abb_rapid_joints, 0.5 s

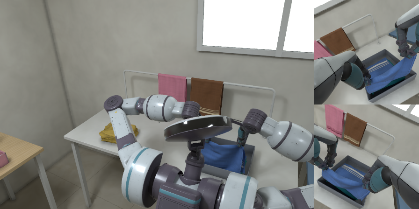R joints 119 53 -53 140 75 -99 79, 558 -114 1056, 1 16 -99, 100 5 2, 0, tips 21 50 153, 30 64 155, 6 63 154. L joints 142 51 -82 139 76 -86 91, 556 60 1038, 0 -16 -99, -100 4 -1, 0, tips 22 -46 154, 30 -64 155, 6 -63 155. Torso joints 291. Base. Camera -554 -242 1816, 78 43 -44, 46 -88 -4
T_ROB_R: MoveAbsJ [119.3,53.0,-53.3,139.7,74.6,-99.2,79.0], vmax, fine, tool0;
T_ROB_R: g_MoveTo 0.0;
T_ROB_R: Set_thumb [21.0,49.8,153.4];
T_ROB_R: Set_index [30.1,63.8,155.2];
T_ROB_R: Set_middle [5.5,62.5,153.5];
T_ROB_L: MoveAbsJ [142.2,50.6,-81.7,139.3,75.7,-86.1,90.7], vmax, fine, tool0;
T_ROB_L: g_MoveTo 0.0;
T_ROB_L: Set_thumb [22.1,-45.5,154.2];
T_ROB_L: Set_index [29.9,-64.3,155.4];
T_ROB_L: Set_middle [6.1,-62.6,154.6];
Set_torso [291.0];
Set_base [0.0,0.0,0.0];

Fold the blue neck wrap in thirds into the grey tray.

T_ROB_R: MoveAbsJ [118.2,53.1,-53.7,139.4,73.9,-98.5,78.8], vmax, fine, tool0;
T_ROB_R: g_MoveTo 0.3;
T_ROB_R: Set_thumb [22.6,63.1,148.6];
T_ROB_R: Set_index [29.2,52.6,150.9];
T_ROB_R: Set_middle [5.8,60.2,152.4];
T_ROB_L: MoveAbsJ [141.3,50.6,-82.3,139.3,74.6,-85.9,90.5], vmax, fine, tool0;
T_ROB_L: Set_thumb [23.1,-63.2,148.3];
T_ROB_L: Set_index [29.0,-51.4,150.4];
T_ROB_L: Set_middle [6.7,-58.5,152.3];
Set_base [0.0,0.1,0.0];
